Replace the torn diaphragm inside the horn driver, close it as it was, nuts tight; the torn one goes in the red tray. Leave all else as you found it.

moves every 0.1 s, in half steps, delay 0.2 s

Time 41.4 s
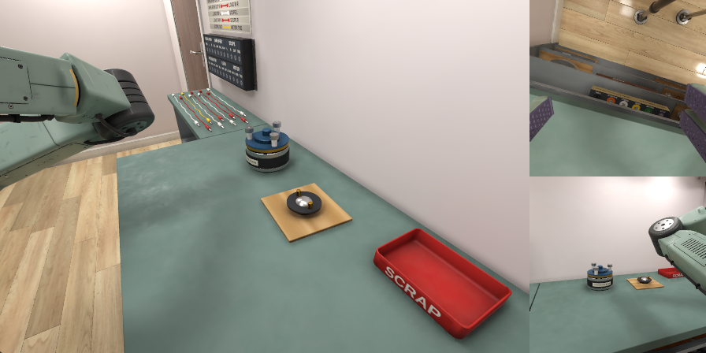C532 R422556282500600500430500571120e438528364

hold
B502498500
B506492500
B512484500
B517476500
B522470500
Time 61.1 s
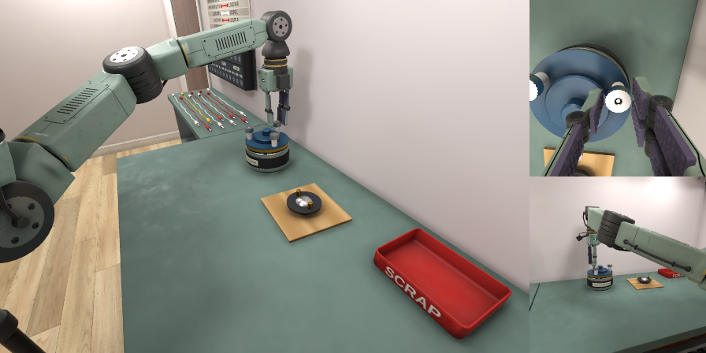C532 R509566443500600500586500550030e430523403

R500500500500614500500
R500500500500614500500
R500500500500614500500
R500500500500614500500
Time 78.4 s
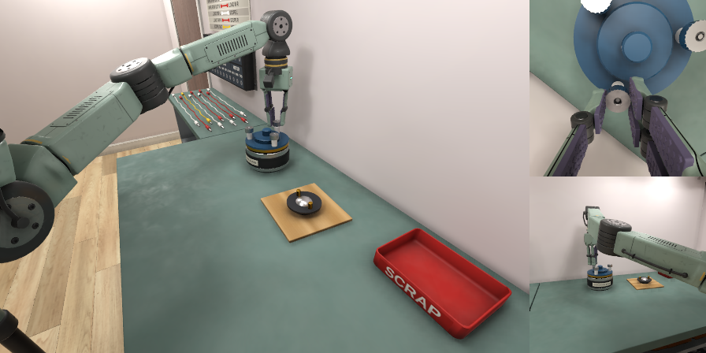C532 R509566443500600500405500531023e431529404

R499500502500420500500
R499500502500394500500
R499500502500388500500
R499500502500388500500
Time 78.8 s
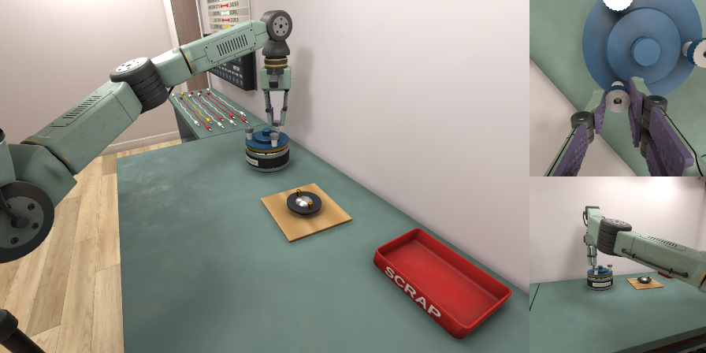C532 R509566443500600500400500503023e431529404

R499500502500386500500
R499500502500386500500e502500501
R499500502500388500500
R497500501500388500500
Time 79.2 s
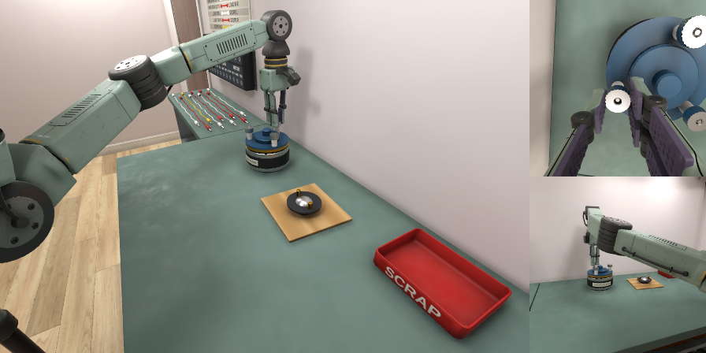C532 R509566443500600500423500437023e431528404

R497500501500388500500
R497500501499388502500
R499500502499388502500
R499500502500390500500
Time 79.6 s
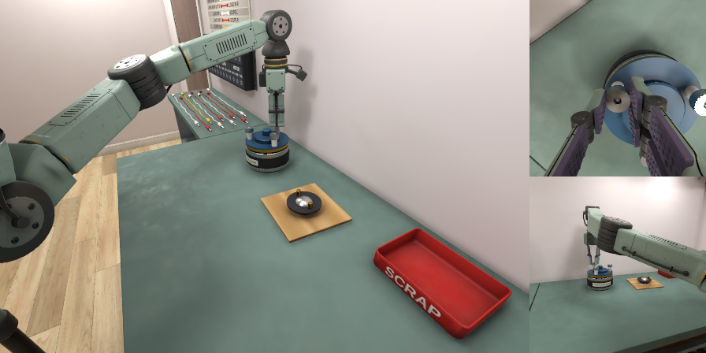C532 R509566443501600500504500400023e431527404

R497500501500386500500
R497500501500386500500
R497500501500388500500
R497500501499390502500
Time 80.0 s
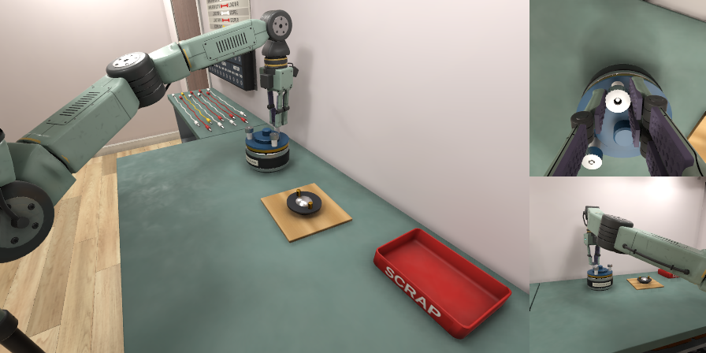C532 R509566443501600500576499435023e431526403

R499500502499388502500
R499500502499386502500
R497500501502386501500
R497500501502386501500
